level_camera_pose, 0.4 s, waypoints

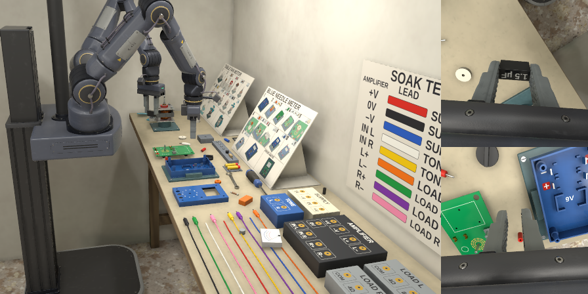R -86 531 1626, 0 100 0, 8 0 -100, 16. L -279 514 1878, 0 100 1, -91 -1 41, 35. Base. Camera 646, 1 34 94, 100 -3 0
R478633657500600500508500400016 L430628720500600501409499541035 B500500500

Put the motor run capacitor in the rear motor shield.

L429626729499600500400499497000
